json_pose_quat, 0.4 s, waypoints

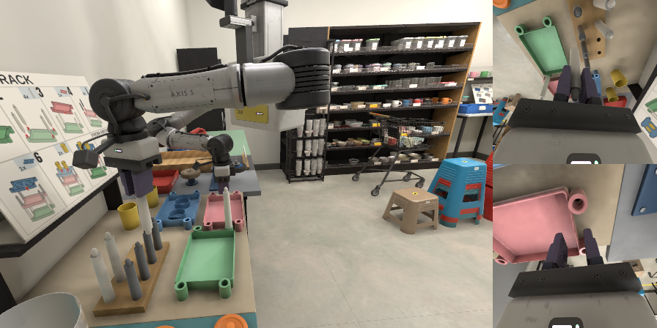R 282 54 907, 0 0 -100, -59 -80 0, 30. L 615 251 1091, 1 -1 -100, 47 -88 1, 17. Base. Camera 711 714 1280, -60 -73 -33, -76 65 -4
{"right": {"position": [0.282, 0.054, 0.907], "rotation": [0.002, 0.950, -0.312, -0.001], "gripper": 0.030}, "left": {"position": [0.615, 0.251, 1.091], "rotation": [0.005, 0.970, 0.242, 0.005], "gripper": 0.017}, "base": [0.000, 0.000, 0.000]}

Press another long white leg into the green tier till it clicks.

{"left": {"position": [0.550, 0.353, 1.075], "rotation": [0.004, 0.970, 0.242, 0.002], "gripper": 0.008}}
